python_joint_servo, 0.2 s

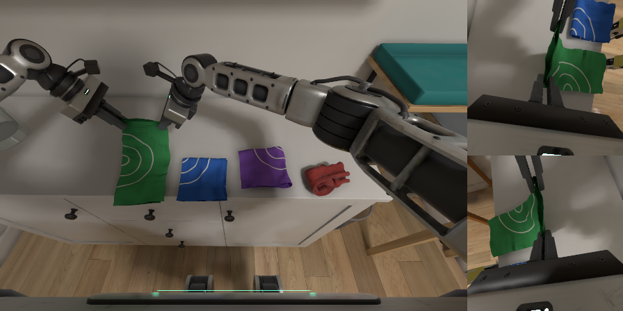R joints 71 -6 -81 56 87 -54 -35, 495 196 901, 4 62 -78, 100 -3 3, 3. L joints 59 56 -59 74 102 -81 -81, 500 310 903, 3 -50 -87, -100 2 -5, 9. Torso joints 422. Base. Head 0 54. Camera 113 0 1285, 58 0 -81, 0 -100 0
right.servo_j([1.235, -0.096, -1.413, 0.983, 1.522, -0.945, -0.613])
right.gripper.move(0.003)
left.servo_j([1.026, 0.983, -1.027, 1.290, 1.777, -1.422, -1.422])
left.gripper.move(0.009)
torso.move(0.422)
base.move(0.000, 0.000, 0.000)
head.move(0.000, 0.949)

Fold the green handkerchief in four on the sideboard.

right.servo_j([1.243, -0.058, -1.438, 1.102, 1.465, -0.925, -0.513])
left.servo_j([0.989, 1.060, -1.007, 1.413, 1.791, -1.384, -1.388])
left.gripper.move(0.000)
